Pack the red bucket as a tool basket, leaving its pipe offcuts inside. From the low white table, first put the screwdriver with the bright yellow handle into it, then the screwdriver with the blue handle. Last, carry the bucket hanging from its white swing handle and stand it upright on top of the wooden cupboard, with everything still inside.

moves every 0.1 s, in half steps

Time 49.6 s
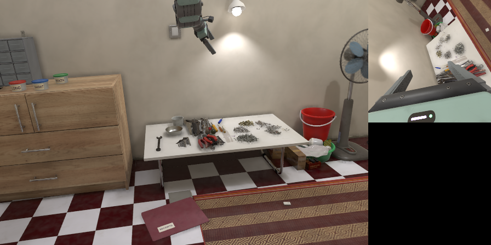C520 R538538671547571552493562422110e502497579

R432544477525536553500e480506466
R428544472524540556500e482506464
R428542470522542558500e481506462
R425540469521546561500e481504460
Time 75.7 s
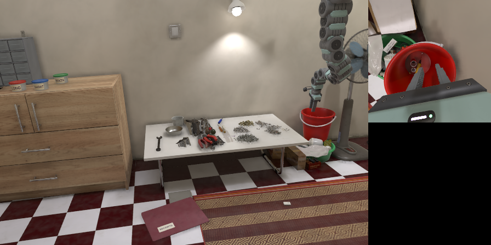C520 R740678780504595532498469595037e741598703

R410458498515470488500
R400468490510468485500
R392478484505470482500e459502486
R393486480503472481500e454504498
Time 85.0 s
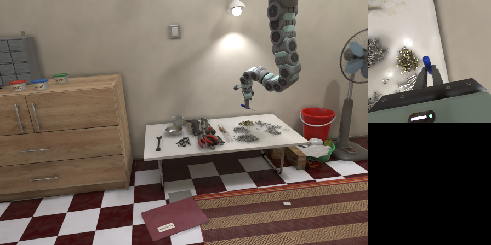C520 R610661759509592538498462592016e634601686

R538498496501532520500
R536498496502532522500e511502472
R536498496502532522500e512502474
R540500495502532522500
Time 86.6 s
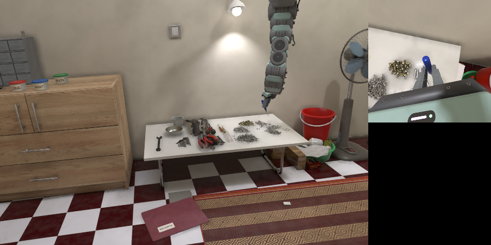C520 R643660755485590542587492548016e632602674

R529500498500524516500
R520500499501516510500
R510500497499508504500
hold
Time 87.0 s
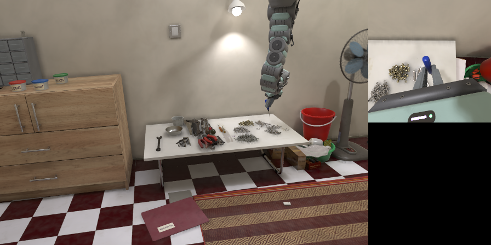C520 R647660754483588544593500536016e631602675

hold
B500499500
R502500499501500502500 B500494500
B500484500
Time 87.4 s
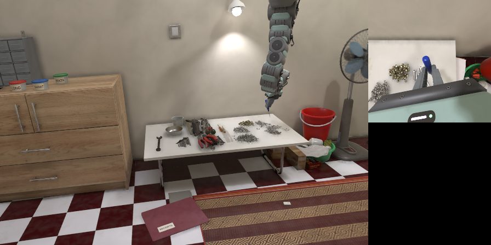C520 R647660754483588544593500536016e632602676

B500472500
B500460500
B500451500
R504498501 B500444500
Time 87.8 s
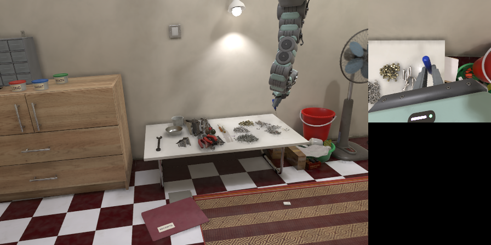C520 R664660756483588544593500536016e648602677

B500439500
B501436500
B501435500
B500436500
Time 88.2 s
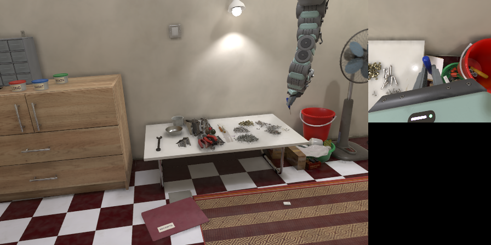C520 R692660759483588544593500536016e675602680

B500439500
B500444500
B500452500
B500461500
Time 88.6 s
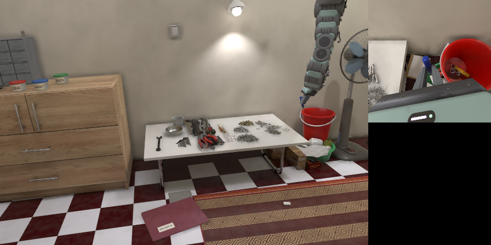C520 R717660761483588544593500536016e700602682

B500471500
B500482500
hold
hold
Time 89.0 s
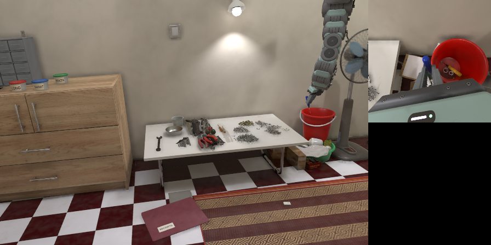C520 R726660762483588544593500536016e709602683

R496502501 B500500500
R518510514505498496500
R541518528512496492500
R558530544520496490500
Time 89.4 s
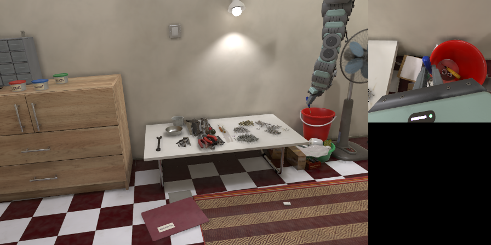C520 R729662765484587547593497538016e710603684

R569540554525496487500
R579550555524494483500
R576558552518494481500e556526507
R567566546508492475500
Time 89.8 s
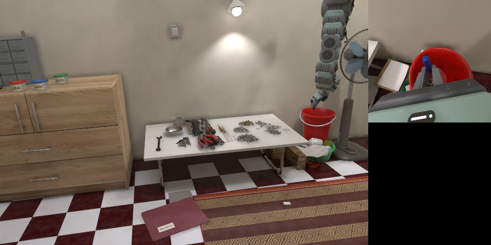C520 R744672776490580559590482540016e721609686

R554576537496490470500
R534576526486490471500
R521574515478492471500
R515570508474492472500
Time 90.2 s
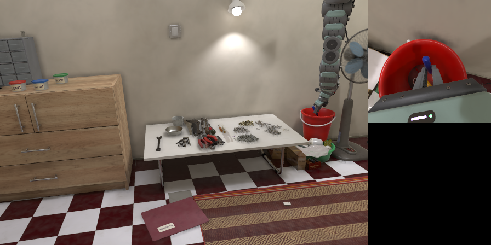C520 R752688782502585552582469549016e726611696

R513570509474490472500
R512574505475492476500
R510576499476494482500
R506578486481496493500
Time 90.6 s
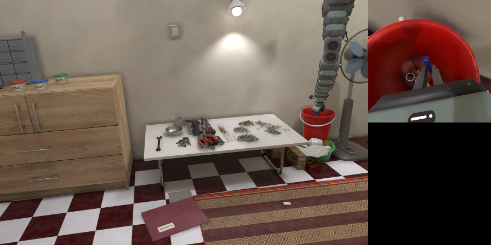C520 R755704783514592536573465559016e726612710

R505572480488498501500
R502558479493500504500
R501540487
R497532497
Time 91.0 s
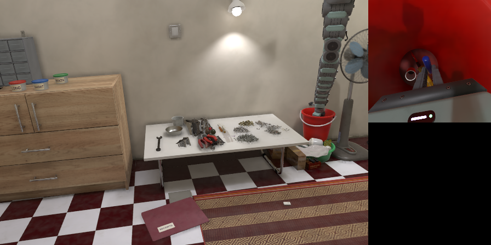C520 R756717780513594531573470562016e730612717

R498526501
R500516500498500501500
hold
hold
